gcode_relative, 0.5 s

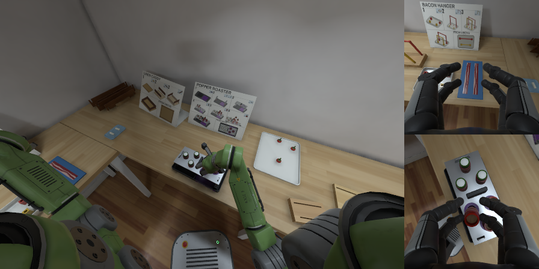R 423 -31 143, 38 32 -87, 63 -77 0, 27, tips 19 -21 146, 18 22 146, -18 22 147, -18 -22 147. L 414 682 313, 35 74 -58, 91 -43 0, 40, tips 18 28 147, 18 -28 147, -18 -28 147, -18 28 147. Base. Camera 109 -2 738, 65 -3 -76, -5 -100 0

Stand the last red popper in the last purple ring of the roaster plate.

T1 G91 G1 X6.0 Y5.4 Z-32.8 A-0.1 B-0.5 C0.0 S27.8
T2 G91 G1 X0.0 Y0.0 Z0.0 A0.0 B0.0 C0.0 S39.9
